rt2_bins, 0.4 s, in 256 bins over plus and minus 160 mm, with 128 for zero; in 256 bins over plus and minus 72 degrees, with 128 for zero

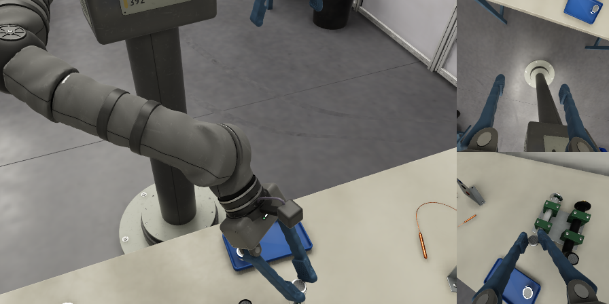R 795 -37 105, 56 29 -77, 46 -89 0, 22. L 374 181 311, 0 0 -100, 0 -100 0, 124. Camera 1003 -263 698, -62 31 -72, 45 89 0

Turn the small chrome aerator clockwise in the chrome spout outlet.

0 129 128 127 128 127 64 226 128 128 128 128 128 128 0
